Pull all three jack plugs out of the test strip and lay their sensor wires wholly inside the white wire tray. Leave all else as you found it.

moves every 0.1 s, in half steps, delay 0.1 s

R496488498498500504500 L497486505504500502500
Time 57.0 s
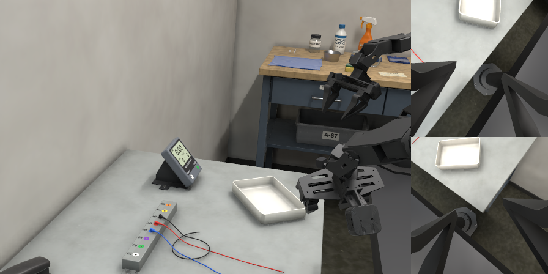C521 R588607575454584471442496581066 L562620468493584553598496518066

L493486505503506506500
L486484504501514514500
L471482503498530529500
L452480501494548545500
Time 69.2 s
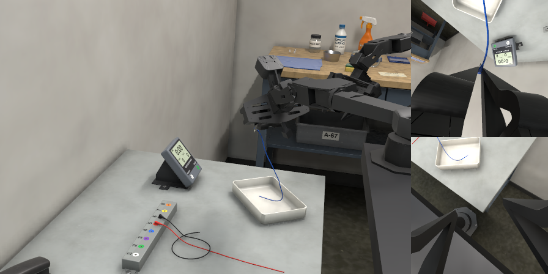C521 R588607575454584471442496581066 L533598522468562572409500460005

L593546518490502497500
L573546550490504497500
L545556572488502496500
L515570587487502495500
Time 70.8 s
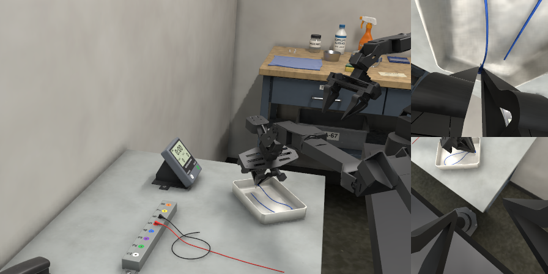C521 R588607575454584471442496581066 L537642544478584549408500460005

hold
hold
hold
hold
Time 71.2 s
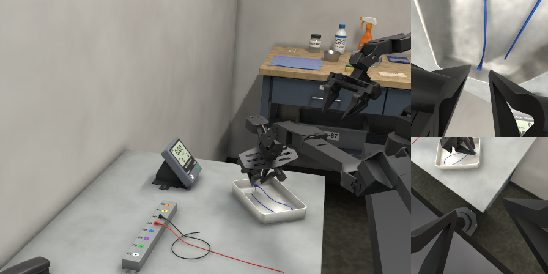C521 R588607575454584471442496581066 L537641544478584550408500460027

hold
hold
L498458504
L501442498
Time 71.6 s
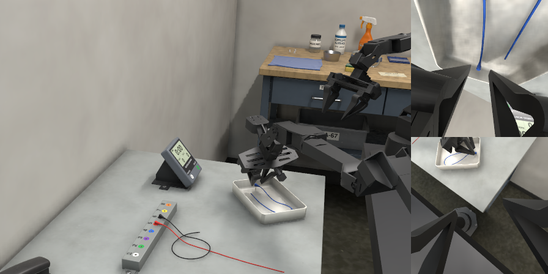C521 R588607575454584471442496581066 L537641544478584550408500460027

L502410488
L497370476507498504500
L472352455511492506500
L441364432511484506500
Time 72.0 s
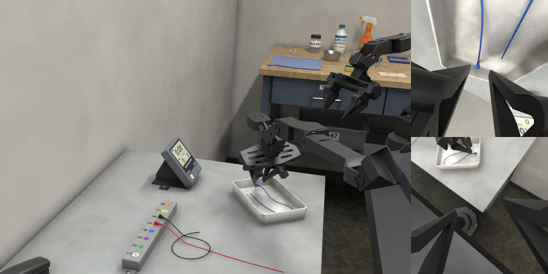C521 R588607575454584471442496581066 L538637541479585548408500460027

L406398409510476507500
L380426397510468507500
L373442394509466509500
L377448395509468509500
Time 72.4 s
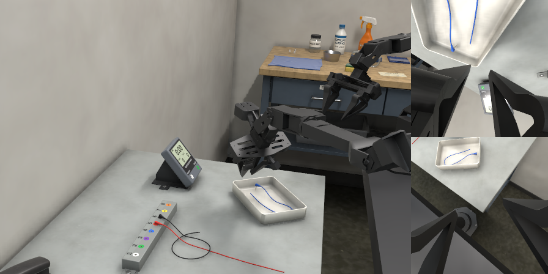C521 R588607575454584471442496581066 L526629528472585545414498450027

L384448399509470509500
L385450402509470509500
L385450402509468509500
L381452400509468509500
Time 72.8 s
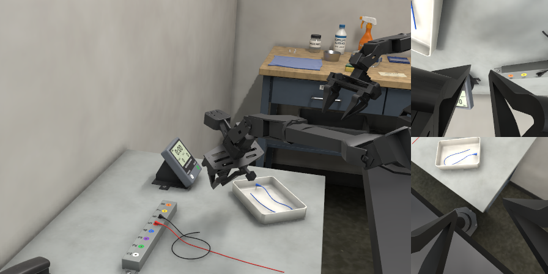C521 R588607575454584471442496581066 L508629512463584540423497436027

L379452399509468509500
L381454400508470511500
L386464412508472511500
L399478430506476510500
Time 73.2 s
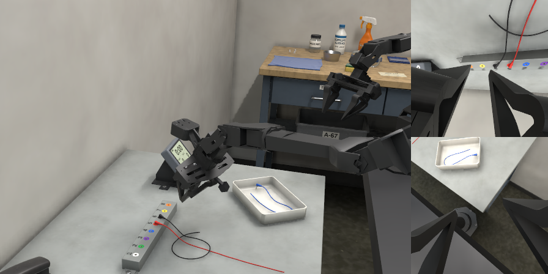C521 R588607575454584471442496581066 L493630498456583534433496426027

L422492463
L446502491
L468496508506496506500
hold
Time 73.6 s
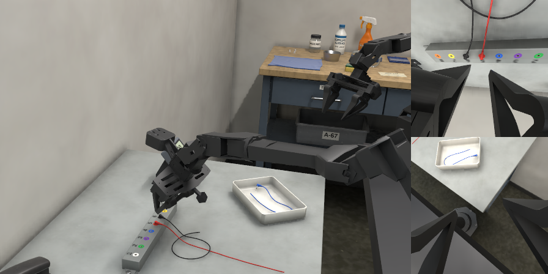C521 R588607575454584471442496581066 L480632488451582529442495419027

hold
hold
hold
hold
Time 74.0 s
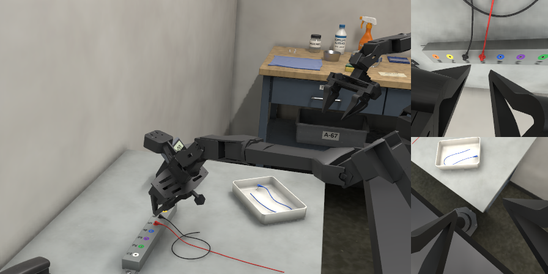C521 R588607575454584471442496581066 L479633489451582530442495419027

hold
hold
hold
hold
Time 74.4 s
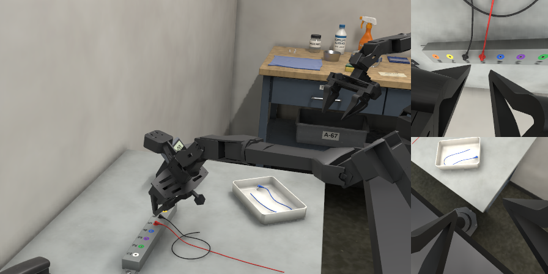C521 R588607575454584471442496581066 L479633489451582530442495419027

hold
hold
hold
hold
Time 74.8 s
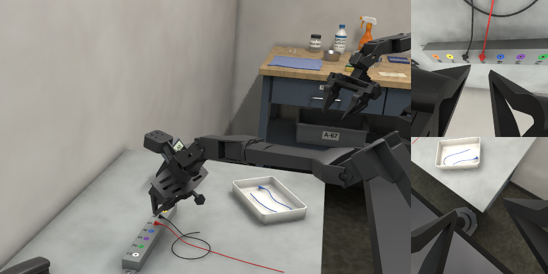C521 R588607575454584471442496581066 L479633489451582530442495419027

hold
hold
hold
L487478507
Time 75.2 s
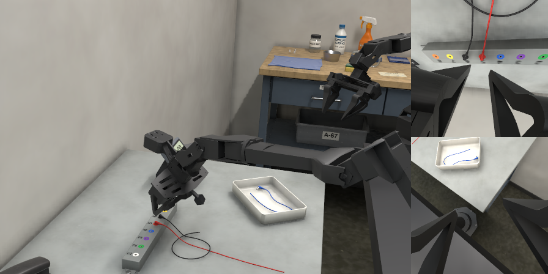C521 R588607575454584471442496581066 L479633489451582530442495419027

L483486507
L480496508504498505500
L479504505
L479506505
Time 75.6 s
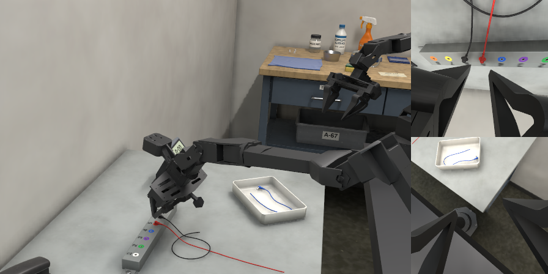C521 R588607575454584471442496581066 L478636489451582530442495419027

L480506503
L483504502
L485498503504498505473
L488494501
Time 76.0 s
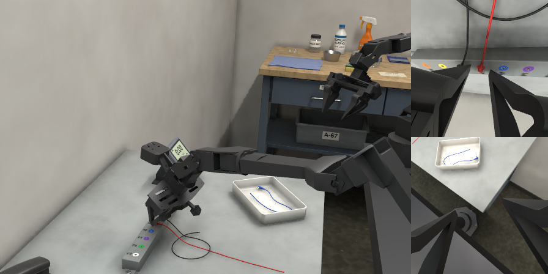C521 R588607575454584471442496581066 L477640490451582530442495419027

L489492499503498504500
hold
hold
hold
L488482501
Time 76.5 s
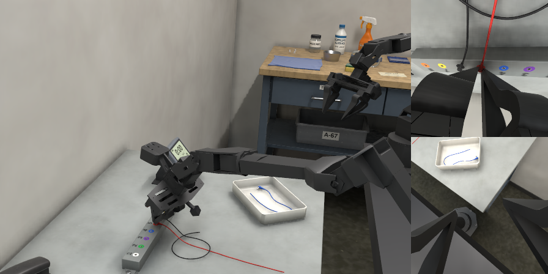C521 R588607575454584471442496581066 L477640490451582530442495419005

L484470500
L480454503
L476436507
L473418508
L472400510
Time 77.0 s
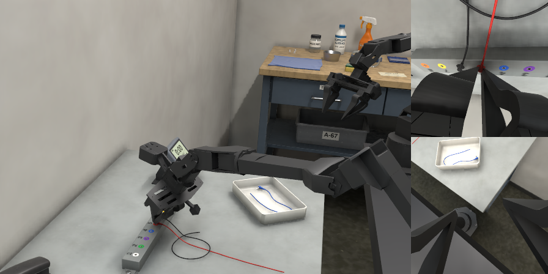C521 R588607575454584471442496581066 L477640490453583528442495418005

L471386512
L471374512
L472382510
hold
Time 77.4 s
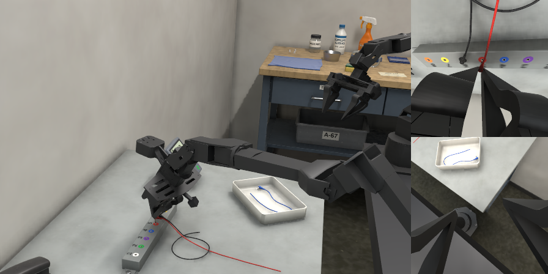C521 R588607575454584471442496581066 L475635491454584527442495418005

L487430500
hold
L489432503
L493422505510502512500
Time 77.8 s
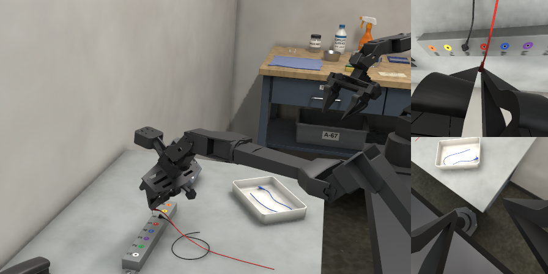C521 R588607575454584471442496581066 L474632491453584528443495418005

L496408507513506514500
L507376517518512517500
L519350524524518519500
L537332536527522521500
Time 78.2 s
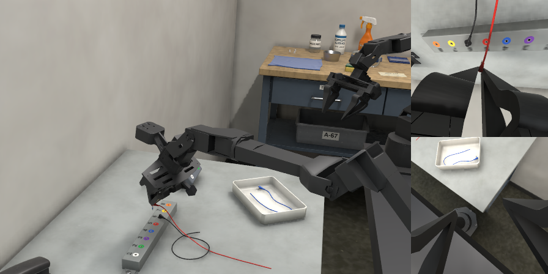C521 R588607575454584471442496581066 L474630491452583530441495419005

L558326549531526523500
L577334568532526521500
L595350585530526521500
L609368593528526520500
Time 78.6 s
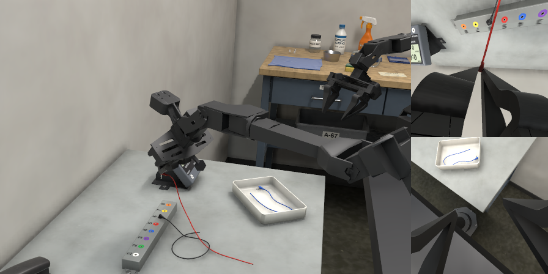C521 R588607575454584471442496581066 L480611497450574545432499427005

L617380595526524519500
L621384592526524519500
L621386587525522518500
L620390585525520518500
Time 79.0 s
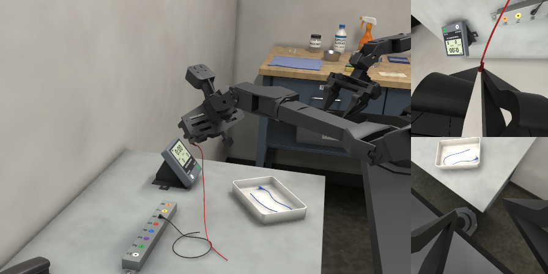C521 R588607575454584471442496581066 L497599512452565559423501436005

L620392585525520518500
L620392585527520517500
L618388581527520517500
L607380571526518516500
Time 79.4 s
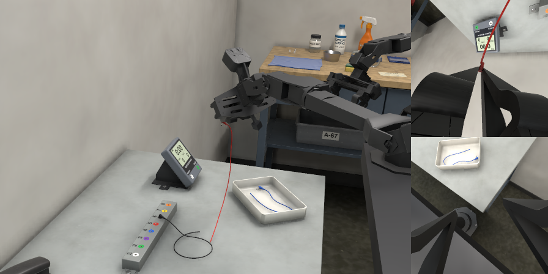C521 R588607575454584471442496581066 L512592524455558568417501444005

L593366559526516516500
L573358546525514513500
L554364531523512512500
L539374521519510510500
